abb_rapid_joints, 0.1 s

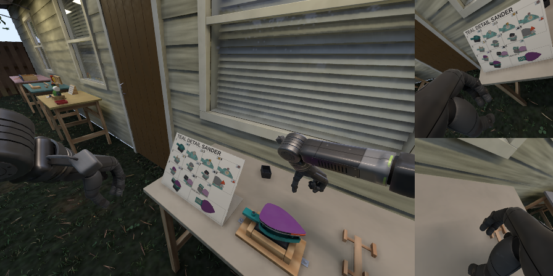R joints 104 42 -111 81 70 -99 122, 548 -369 165, -1 0 -100, 9 -100 0, 60, tips 15 10 124, 24 84 125, 6 84 125, -10 40 66, -22 39 60. L joints 115 68 -82 133 86 -85 56, 372 222 323, 0 0 -100, -98 18 0, 19, tips 15 -30 124, 24 -63 125, 7 -64 125, -10 -41 66, -21 -39 60. Torso joints 295. Base. Camera 104 -1 615, 89 -1 -46, -1 -100 0
T_ROB_R: MoveAbsJ [103.8,41.8,-111.2,81.1,69.8,-98.5,122.4], vmax, fine, tool0;
T_ROB_R: g_MoveTo 59.5;
T_ROB_R: Set_thumb [15.0,9.6,124.4];
T_ROB_R: Set_index [23.8,84.0,125.1];
T_ROB_R: Set_middle [6.5,84.3,125.4];
T_ROB_R: Set_ring [-9.9,40.2,65.9];
T_ROB_R: Set_little [-21.6,39.3,60.0];
T_ROB_L: MoveAbsJ [115.1,67.9,-81.9,132.9,85.5,-84.6,56.3], vmax, fine, tool0;
T_ROB_L: g_MoveTo 18.9;
T_ROB_L: Set_thumb [15.2,-29.6,124.3];
T_ROB_L: Set_index [23.9,-63.2,124.9];
T_ROB_L: Set_middle [6.6,-63.9,124.8];
T_ROB_L: Set_ring [-10.2,-40.7,66.3];
T_ROB_L: Set_little [-21.4,-39.2,59.6];
Set_torso [295.1];
Set_base [0.0,0.0,0.0];

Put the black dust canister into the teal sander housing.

T_ROB_R: MoveAbsJ [99.6,37.4,-111.5,67.7,71.3,-97.3,124.0], vmax, fine, tool0;
T_ROB_R: g_MoveTo 59.9;
T_ROB_R: Set_thumb [15.1,9.4,124.4];
T_ROB_R: Set_index [23.8,84.2,125.1];
T_ROB_R: Set_middle [6.4,84.5,125.5];
T_ROB_R: Set_ring [-9.2,40.2,66.0];
T_ROB_R: Set_little [-21.4,39.4,60.1];
T_ROB_L: g_MoveTo 19.3;
T_ROB_L: Set_thumb [15.3,-29.4,124.4];
T_ROB_L: Set_index [23.7,-63.8,125.5];
T_ROB_L: Set_middle [6.6,-63.9,124.7];
T_ROB_L: Set_ring [-10.3,-40.9,66.3];
T_ROB_L: Set_little [-20.8,-38.8,59.3];
Set_base [0.1,0.0,0.0];
